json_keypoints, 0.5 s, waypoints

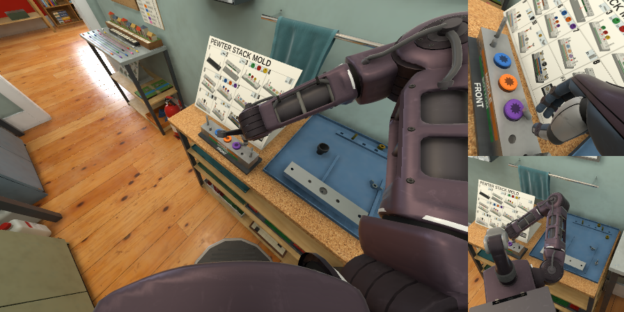R 474 -55 96, 2 -1 -100, 100 -8 2, 14, tips 12 26 104, 20 52 106, 6 53 106, -8 34 55, -18 33 50. Base. Camera 123 -4 508, 57 -2 -82, -3 -100 0
{"arm": {"points": [471.9, -53.9, 216.5, 457.4, -53.5, 96.1, 491.3, -56.4, 96.8], "thumb": [12.3, 26.1, 104.3], "index": [20.2, 52.5, 105.5], "middle": [5.7, 53.1, 105.7], "ring": [-8.1, 33.9, 55.2], "little": [-18.0, 32.6, 49.8]}, "base": [0.0, 0.0, 0.000]}

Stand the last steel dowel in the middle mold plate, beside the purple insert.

{"arm": {"points": [482.4, -54.2, 219.9, 466.7, -53.7, 99.7, 501.2, -56.4, 100.2], "thumb": [11.6, 26.0, 104.6], "middle": [5.7, 53.1, 105.9], "ring": [-8.2, 33.8, 54.8], "little": [-17.7, 32.7, 49.0]}, "base": [0.3, 0.0, 0.000]}
